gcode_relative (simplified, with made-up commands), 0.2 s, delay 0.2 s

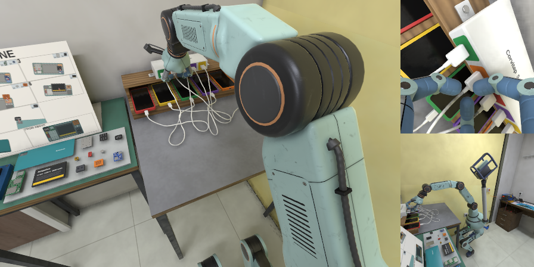R 715 31 128, 58 -3 -82, 39 -87 31, 17, tips 0 -17 133, 14 8 132, -14 8 133. Base. Head -22 47. Camera 97 180 466, 63 -26 -73, -38 -92 0

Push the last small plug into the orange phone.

G91 G1 X-10.4 Y-45.0 Z3.9 A2.0 B2.9 C-7.3 S17.0
